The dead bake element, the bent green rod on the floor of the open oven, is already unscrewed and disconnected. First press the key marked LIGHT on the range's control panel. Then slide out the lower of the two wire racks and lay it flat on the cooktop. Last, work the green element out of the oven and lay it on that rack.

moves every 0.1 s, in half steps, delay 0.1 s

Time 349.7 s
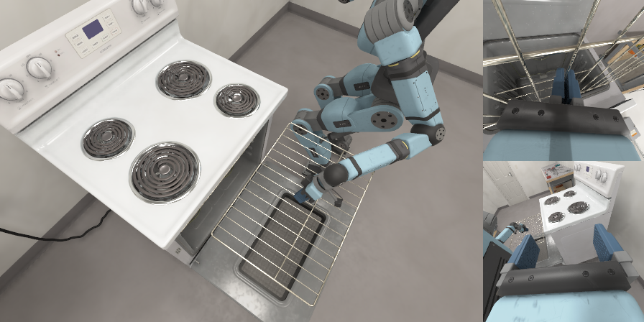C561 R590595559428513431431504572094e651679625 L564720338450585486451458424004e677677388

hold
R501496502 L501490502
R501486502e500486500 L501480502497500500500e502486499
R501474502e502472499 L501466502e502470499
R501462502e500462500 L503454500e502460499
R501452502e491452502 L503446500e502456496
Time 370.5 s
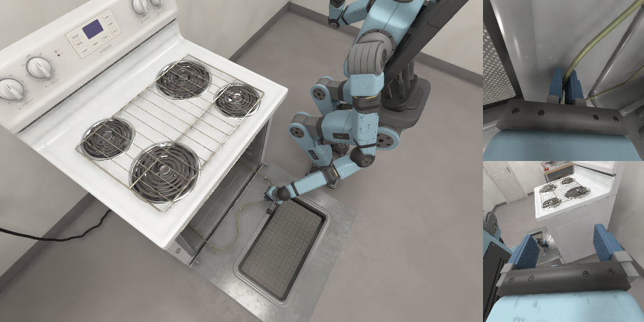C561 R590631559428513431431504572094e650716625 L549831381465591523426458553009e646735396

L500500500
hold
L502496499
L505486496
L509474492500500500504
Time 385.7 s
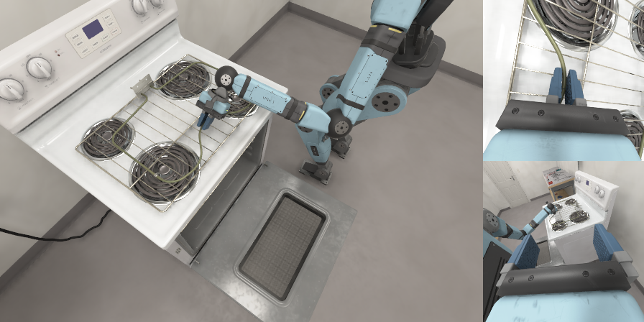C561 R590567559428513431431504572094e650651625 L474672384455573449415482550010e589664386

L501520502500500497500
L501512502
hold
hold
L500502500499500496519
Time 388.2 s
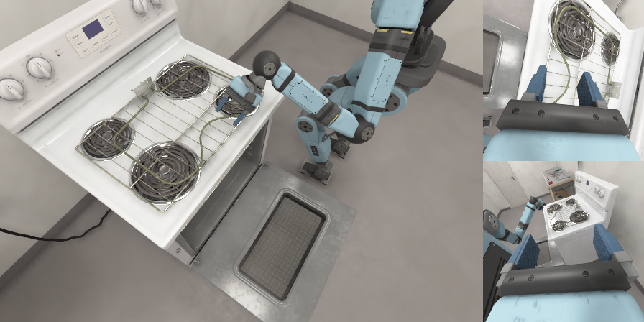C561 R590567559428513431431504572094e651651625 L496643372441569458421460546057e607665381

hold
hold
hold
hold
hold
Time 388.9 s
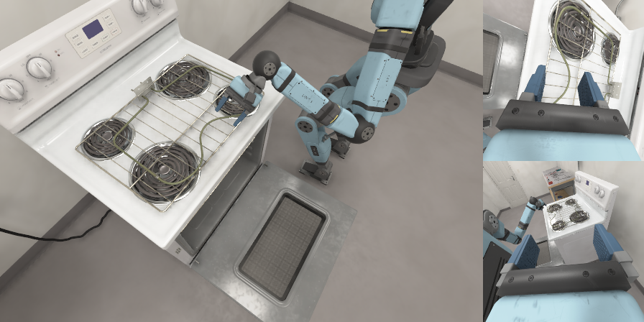C561 R590567559428513431431504572094e651651625 L496643372441569458421460546057e607665381

done
